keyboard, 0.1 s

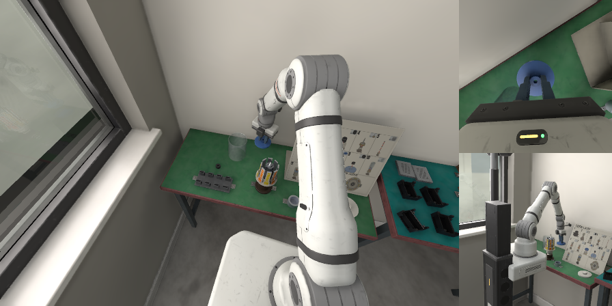R 165 702 614, 7 99 10, 78 1 -63, 21. Base. Camera 1547, 0 80 60, 100 0 0

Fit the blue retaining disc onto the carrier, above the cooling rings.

> a1 r23 s8 x21
